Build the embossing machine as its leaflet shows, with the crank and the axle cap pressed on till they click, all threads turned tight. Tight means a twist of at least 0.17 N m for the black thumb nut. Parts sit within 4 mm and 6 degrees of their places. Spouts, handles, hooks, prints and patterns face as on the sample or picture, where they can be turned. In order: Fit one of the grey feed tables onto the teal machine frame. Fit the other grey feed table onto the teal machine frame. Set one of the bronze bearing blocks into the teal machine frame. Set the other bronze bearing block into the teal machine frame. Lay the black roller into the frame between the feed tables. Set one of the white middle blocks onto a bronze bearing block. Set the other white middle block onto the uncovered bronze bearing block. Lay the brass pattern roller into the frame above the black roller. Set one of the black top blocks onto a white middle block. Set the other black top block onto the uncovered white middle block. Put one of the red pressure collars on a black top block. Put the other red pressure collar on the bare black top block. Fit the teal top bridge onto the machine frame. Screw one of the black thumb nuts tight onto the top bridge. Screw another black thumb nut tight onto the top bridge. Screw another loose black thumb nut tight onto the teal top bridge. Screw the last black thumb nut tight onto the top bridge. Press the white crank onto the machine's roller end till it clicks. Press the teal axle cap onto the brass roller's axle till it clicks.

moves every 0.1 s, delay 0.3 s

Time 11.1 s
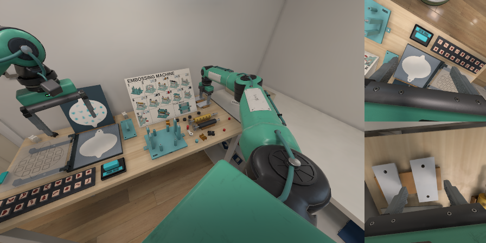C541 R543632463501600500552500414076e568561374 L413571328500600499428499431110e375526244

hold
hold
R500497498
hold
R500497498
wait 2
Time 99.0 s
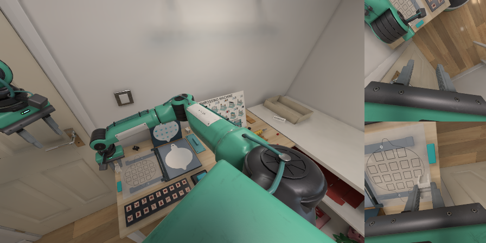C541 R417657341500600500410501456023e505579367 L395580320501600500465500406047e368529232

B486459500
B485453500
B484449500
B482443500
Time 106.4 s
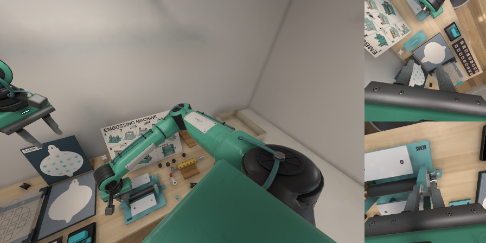C541 R433670308501600500409501458023e502589363 L395580320500600499465500406047e366529231

R500498499 L501491499499488498500
R501493499500499500500 L502490499499487498500
R501485500500498500500 L502491499500487498500
R501472500500495500500 L501494500500488498500
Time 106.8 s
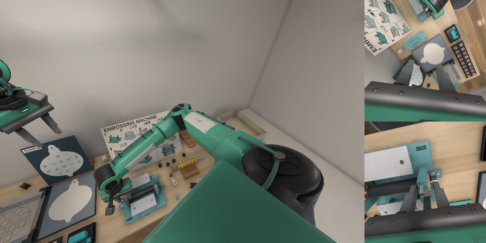C541 R433671308501600500409501458035e502589363 L395578320502600499474500403047e367528231

R501460500500493500500e499475507 L500499502500489498500
R501451500500492500500 L499508505500488498500
R501448500500491500500 L498517509500485497500
R502454499500492500500 L497523513501483497500
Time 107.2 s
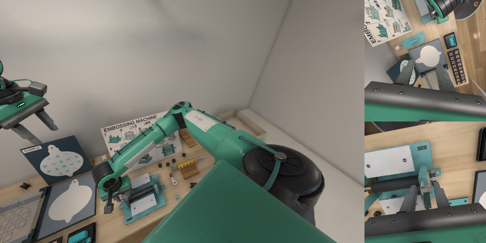C541 R433660308501600500412501452035e502583365 L395575320505600499494499400047e367528231

R503462500500493500500 L496526515501482497500
R509473505500491500500 L496527515501481497500
R516483510500489500500 L496527514501481497500
R527494517500486500500e528491512 L496526515501482498500e502512510
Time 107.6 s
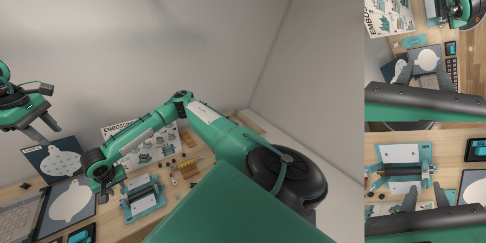C541 R433642308501600500418500443035e503572368 L394583325509600501515500401047e367533234

R536502523500483500500 L496527515502482498500
R542510527500481500500 L497526515502481498500
R544515528500481500522 L496527515502481497500
R544516528501481500500 L495527516502482497500
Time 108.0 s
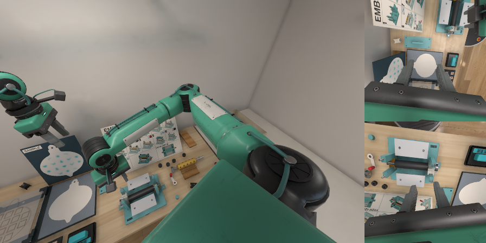C541 R441636313501600499429500429035e515568373 L392595331512599505541499409047e367538237

R543516529501480499500e554498507 L494527515503481498500
R543516528500480499500e552496503 L495527515503481498500
R543516528500481500500e555497500 L495527514503481498500
R543515528500481500500e553498496 L494526514503482498500
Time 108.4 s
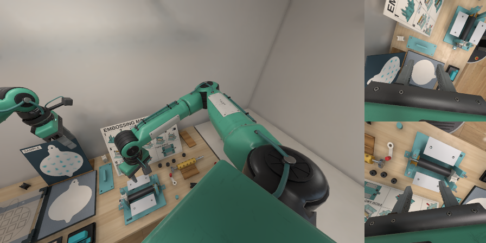C541 R461644327501600500455500411057e537569376 L389608339514598512567500426047e367544240

R544515528500480499500e551499493 L494527515503482498500
R543516528501480499500e549498491 L494527515503482499500
R543516528501481500500e548497488 L494527514503481499500
R543515529500481500500e547494486 L493526514504481499500
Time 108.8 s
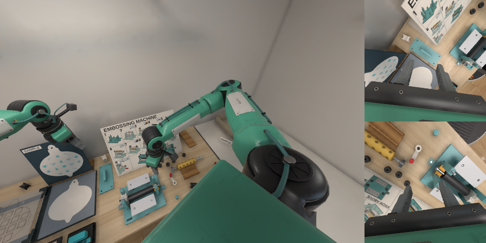C541 R477650338501600499479499402057e561568375 L387619345513597518583500444047e368551243

R542516528500480500500 L494528513504481499500
R539517526501480500500 L493530513504481499500
R535518523501481499500 L494532512503482499500
R529521519500482499500 L493534511503482500500
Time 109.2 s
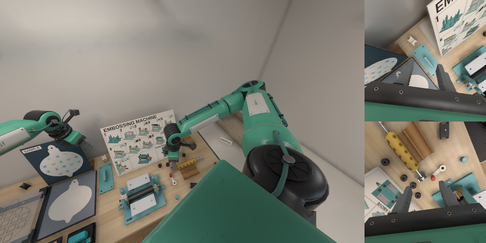C541 R496657351501600499507499400057e581566369 L384631351508596525595500469047e370557247

R520522513500483500500 L494536509504482500500
R510520507500486500500 L496537507504483501500
R504517501501490500500 L496536504503484501500
R500510499501494500500 L498530502502487500500
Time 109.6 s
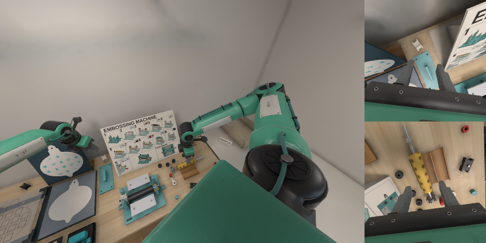C541 R510667361501600499536499407057e591567364 L381647357501595532600500498047e373565251

R500506498500497500500 L498523500502491500500
L499515499502495501500
L500508499501497501500
hold
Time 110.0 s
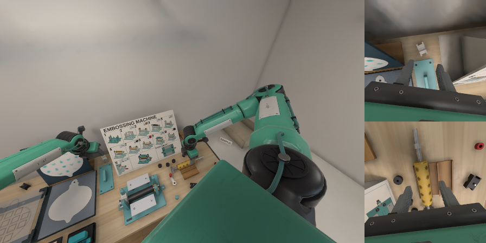C541 R512673361501600499546499411057e590568365 L380661359494594534598500518047e377572254

L500499498
hold
hold
hold
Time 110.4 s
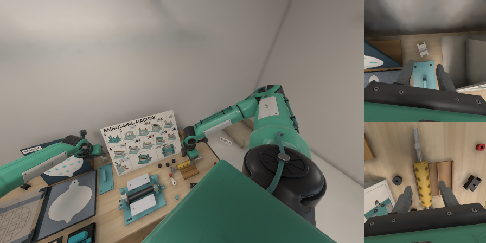C541 R512673361501600499546499411057e589568365 L380663359492594535598501520047e377573255

hold
hold
R499499498
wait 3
L500504501
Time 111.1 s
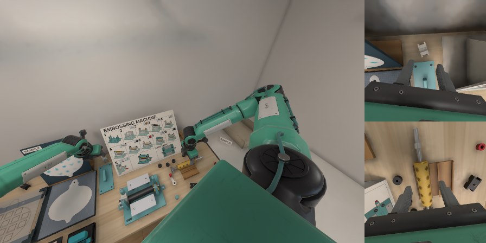C541 R511673361501600499546499411057e589568365 L380663359492594535598501520047e377573255

L499509503
L498515506
L497516508
L498517507501500499500
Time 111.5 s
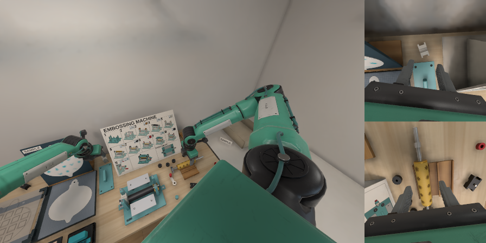C541 R511673361501600499546499411057e589568365 L379666360492594534598501520047e379575256

L498514507
L498514505
L499512505
L499512505
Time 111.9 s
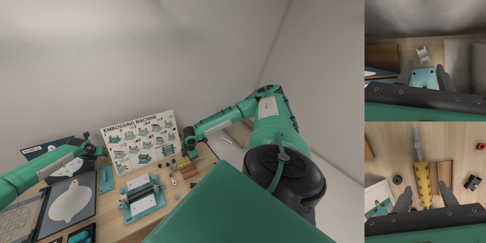C541 R511673361501600499546499411057e589568365 L378672364493593535598500520047e384581259

L499511505
L499509503
L499505502500499501500
hold
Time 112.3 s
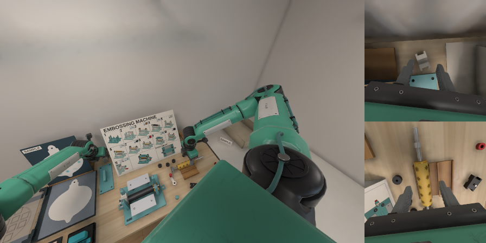C541 R511673361501600499546499411057e589568365 L378679367493593535598500520047e389587262

hold
hold
L500499498
hold
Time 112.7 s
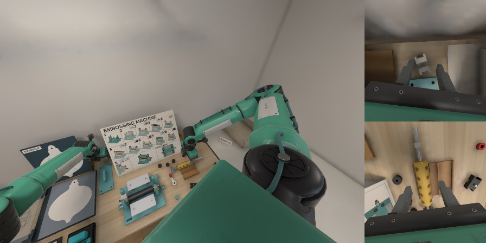C541 R511673361501600499546499411057e589568365 L377680368492593535598500521047e392589264

hold
hold
hold
L501498498
L501497498
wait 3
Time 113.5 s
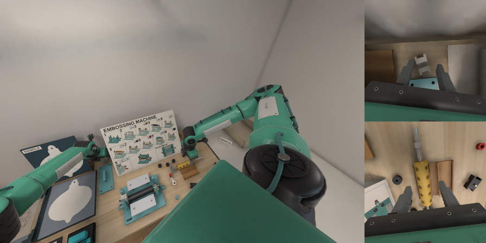C541 R511673361501600499546499411057e589568365 L378680368492593535598500521047e392588264

L500501498500498499500
L499503498500496499500
L499505499500493500500
L499506499501491501500
L499507498501490500500
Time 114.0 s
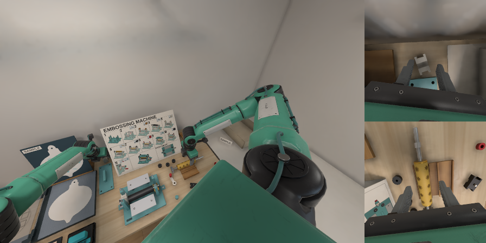C541 R511673361501600499546499411057e589568365 L377680368492594534597500523047e392589264

L498506498500490500500
L498506498500491500500
L499505499500492500500
L499503498500494500500
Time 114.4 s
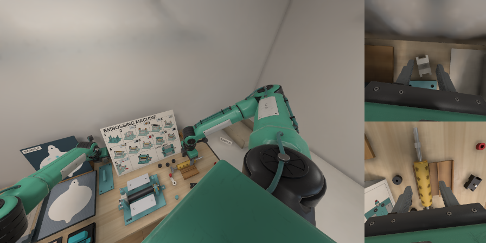C541 R511673361501600499546499411057e589568365 L377683368488593534594500535047e396591266

L500501498500497500500
hold
hold
hold
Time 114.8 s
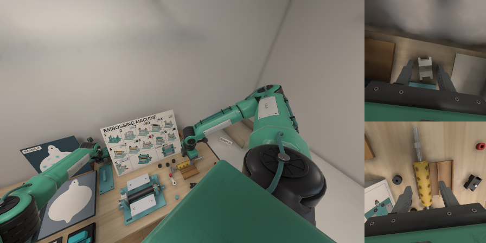C541 R511673361501600499546499411057e589568365 L376686368484594532589500545047e399593268

L501498498500500500460
L501498498500500500460
L501499498501500500460
L500499497501500500477
hold
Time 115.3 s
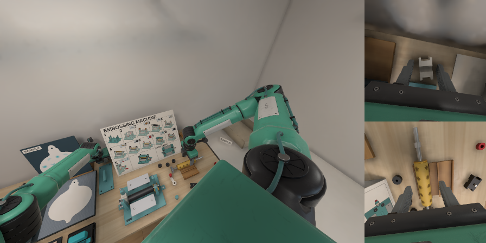C541 R511673361501600499546499411057e589568365 L376686368484594532589500545023e399593268

hold
hold
hold
L501497498500502500500
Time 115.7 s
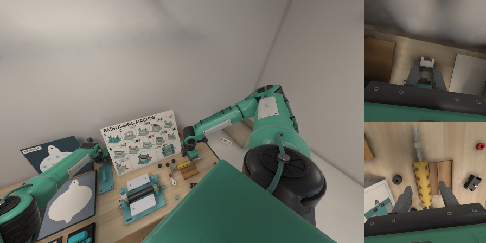C541 R511673361501600499546499411057e589568365 L376686368484593532589499545023e399593268

L501495498500504500500
L502492497500507500500
L503490497500509500500
L502489497500510500500
L502489497500510500500
L503490497500509500500
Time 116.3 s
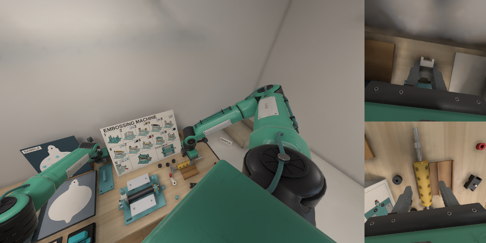C541 R511673361501600499546499411057e589568365 L376684368487594533593500538023e396591266

L502491497500508500500
L502489495501506500500
L503487493
L502485492500501500500
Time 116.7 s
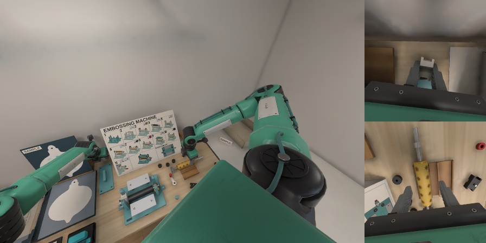C541 R511673361501600499546499411057e589568365 L377681368491594534597500525023e392589264

L502485491
L501484491e490486496
L502485491
L503483490
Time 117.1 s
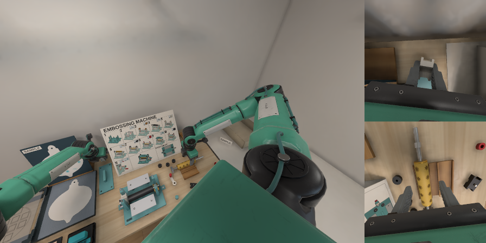C541 R511673361501600499546499411057e589568365 L378675365493593535598500521023e386584261

L504481489
L503479489
L503478490
L502480492500501500500
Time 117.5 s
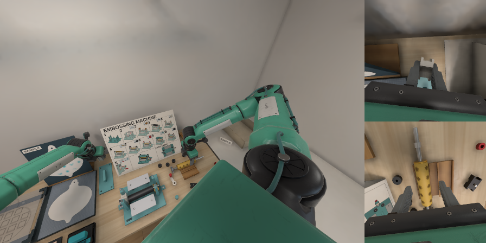C541 R511673361501600499546499411057e589568365 L379669362493593535598500521023e380577257

L503482493
L506488487500502499500
L510493478500503499500
L516500466500504500500
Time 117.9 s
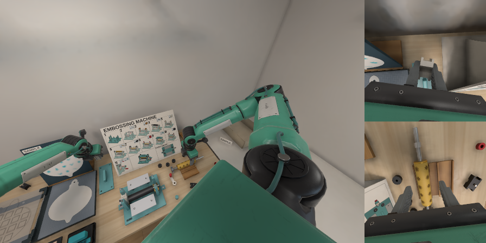C541 R511673361501600499546499411057e589568365 L380660359493593535598500520023e376570254

L521505457500505500500
L524507452500506500500e483492476
Re496499502 L524509450500506500500e485492477
L524509452500506500500
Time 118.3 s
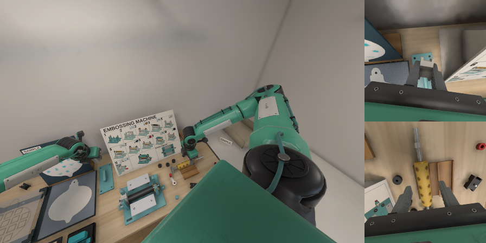C541 R511673361501600499546499411057e589568365 L385659349495593536599500515023e369566245

L525509451499506499500
L524509451499507499500
L524509450500507500500e489504475
L524512450500506500500e491507477
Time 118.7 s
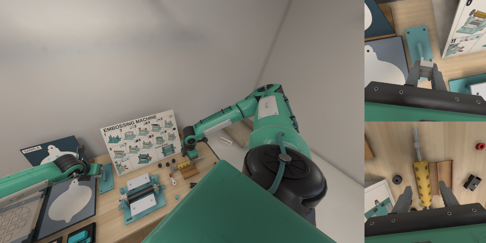C541 R511673361501600499546499411057e589568366 L397663326498593536600500506023e363563234

L524514452500506500500e492509478
L521519458500505500500e495514483
L517522465500504500500e497520485
L511524476499503499500e500520492
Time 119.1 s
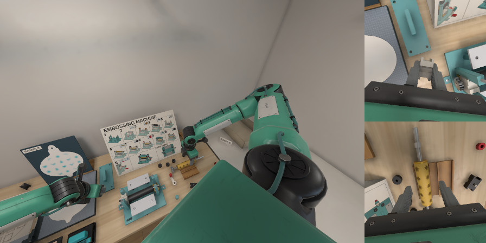C541 R511673362501600499546499411057e589568366 L407668306502593536600500496023e359566224

L506522487e502517498
L502515496500501500500
L501508499
L500502499
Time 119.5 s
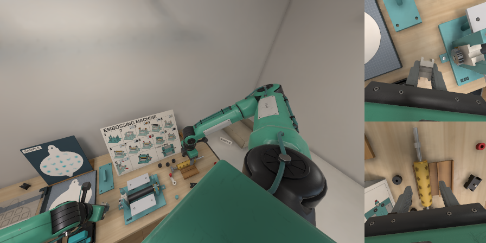C541 R511673362501600499546499411057e589568366 L412678296504593535600499492023e358574220

hold
hold
L501502500
L502505501
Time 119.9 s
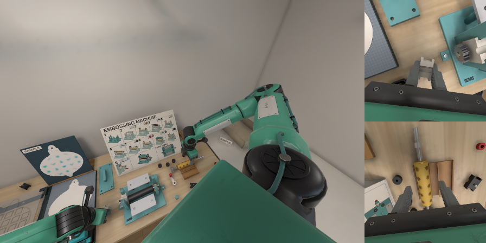C541 R511673362501600499546499411057e589568366 L412680296504593536600499491023e358575219

L502508501
L501509500
L500508499
L499506498
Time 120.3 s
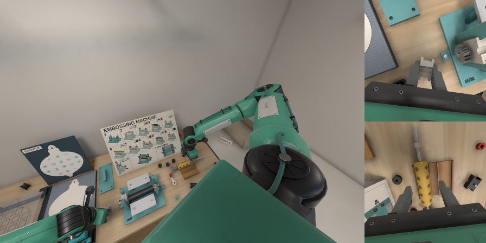C541 R511673362501600499546499411057e589568366 L413682296504593536600499491023e359577220

L500503498
L500503498
hold
L500501499
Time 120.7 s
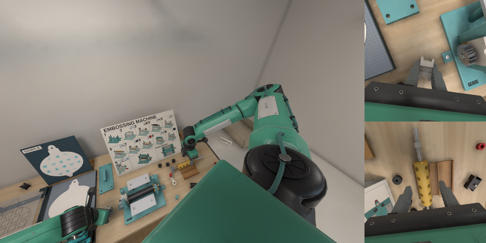C541 R511673362501600499546499411057e589568366 L413685296504593536600499491023e359580220

hold
hold
L500501499500500500513
hold
hold
